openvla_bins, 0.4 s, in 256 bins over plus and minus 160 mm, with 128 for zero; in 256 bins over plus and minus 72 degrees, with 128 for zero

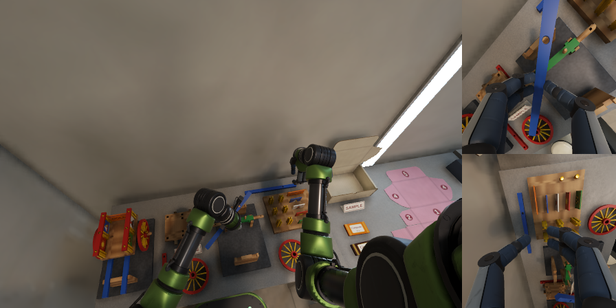R 272 93 897, 0 62 78, 17 77 -61, 25, tips 0 -22 145, 12 21 146, -12 21 146. L -8 254 826, -1 32 95, 79 58 -19, 11, tips 0 15 144, 12 -13 146, -12 -13 146. Base. Head -10 51. Camera 1793, 0 -62 -78

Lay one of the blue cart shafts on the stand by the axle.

128 128 128 128 128 128 51 128 128 128 128 128 128 128 128 128 140 147 118 108 103 81 0 128 129 129 128 128 128 128 128 128 128 128 128 128 128
